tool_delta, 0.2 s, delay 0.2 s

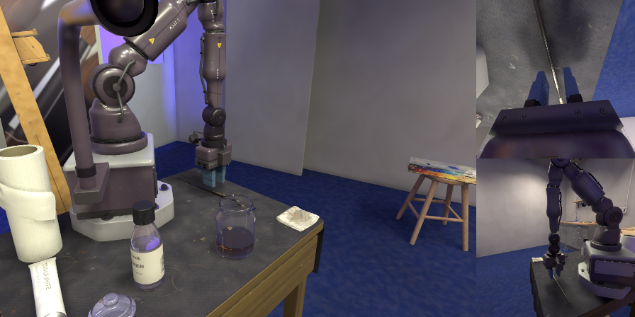R -58 366 807, 0 100 0, 63 0 78, 28. Camera 408, 1 35 94, 100 -3 0

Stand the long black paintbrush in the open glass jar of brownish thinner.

R501495527500500500499
